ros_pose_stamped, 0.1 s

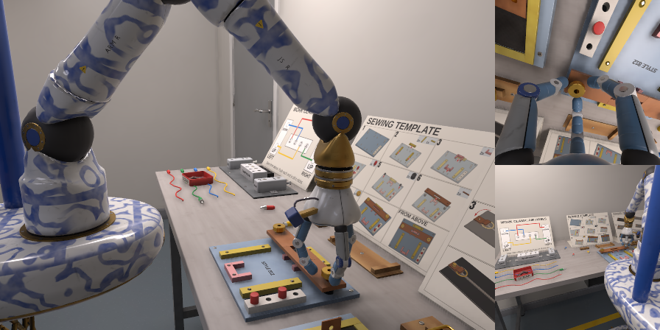R 481 -215 51, 0 0 -100, 16 99 0, 35, tips 0 -25 147, 22 13 147, -22 12 146. Base. Camera 177 -697 360, 31 93 -22, 95 -32 0
pose: {position: {x: 0.4808, y: -0.2148, z: 0.0512}, orientation: {x: -0.080, y: -0.997, z: 0.002, w: 0.002}}
gripper: {position: 0.0348}
thumb: {thumb_x: 0.0000, thumb_y: -0.0251, thumb_z: 0.1468}
index: {index_x: 0.0223, index_y: 0.0129, index_z: 0.1468}
middle: {middle_x: -0.0221, middle_y: 0.0123, middle_z: 0.1462}
base: {forward: 0.0000, left: 0.0000, turn_left: 0.000}

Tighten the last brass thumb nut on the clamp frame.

pose: {position: {x: 0.4806, y: -0.2147, z: 0.0513}, orientation: {x: 0.172, y: -0.985, z: 0.003, w: 0.001}}
index: {index_x: 0.0222, index_y: 0.0129, index_z: 0.1468}
middle: {middle_x: -0.0222, middle_y: 0.0123, middle_z: 0.1462}
